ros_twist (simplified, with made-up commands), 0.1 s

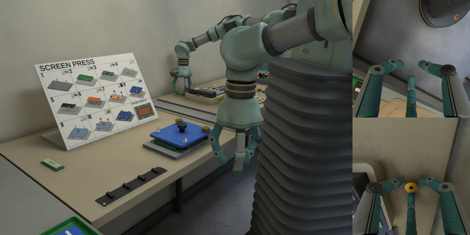R 381 -690 818, 0 0 -100, 15 -99 0, 38, tips 0 -27 147, 23 13 147, -24 14 147. L 452 289 922, 0 1 -100, -96 -29 0, 36, tips 0 26 146, 23 -13 147, -23 -13 147. Base. Camera 675 832 1229, -16 -93 -34, -99 16 0

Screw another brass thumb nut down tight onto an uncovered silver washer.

right_twist: {linear: {x: 0.000, y: 0.000, z: 0.000}, angular: {x: 0.00, y: 0.00, z: 0.00}}
right_gripper: {position: 0.038}
right_thumb: {thumb_x: 0.000, thumb_y: 0.000, thumb_z: 0.000}
right_index: {index_x: 0.000, index_y: 0.000, index_z: 0.000}
right_middle: {middle_x: 0.000, middle_y: 0.000, middle_z: 0.000}
left_twist: {linear: {x: 0.000, y: 0.000, z: 0.000}, angular: {x: 0.00, y: 0.00, z: 0.00}}
left_gripper: {position: 0.037}
left_thumb: {thumb_x: 0.000, thumb_y: 0.000, thumb_z: 0.000}
left_index: {index_x: 0.000, index_y: 0.000, index_z: 0.000}
left_middle: {middle_x: 0.000, middle_y: 0.000, middle_z: 0.000}
cmd_vel: {linear: {x: 0.000, y: 0.000}, angular: {z: 0.00}}
